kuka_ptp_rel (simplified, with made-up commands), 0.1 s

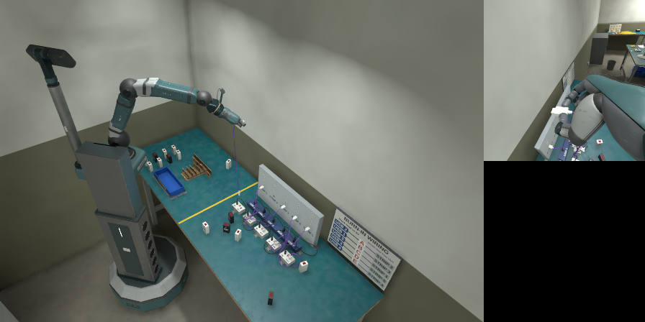R joints 83 16 85 29 62, 176 -652 640, 58 -37 -73, -62 -78 -9, 4, tips 14 33 107, 18 59 110, 6 45 62. Torso joints 819. Base. Camera -1242 -967 1617, 75 16 -65, 22 -97 1

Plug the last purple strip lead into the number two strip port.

PTP_REL {A1 1.29, A2 2.55, A3 -3.35, A4 -0.04, A5 0.15}
GRIP(0.0)
